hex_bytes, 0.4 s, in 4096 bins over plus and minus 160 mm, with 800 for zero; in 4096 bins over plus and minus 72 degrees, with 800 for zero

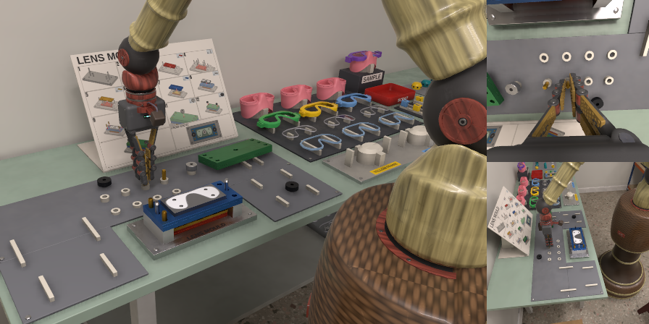R -205 528 953, 0 100 0, -80 0 -60, 8. Base. Camera 573, 2 46 89, 100 -4 0

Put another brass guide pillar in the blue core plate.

86E7C8624800800800FF4800800800
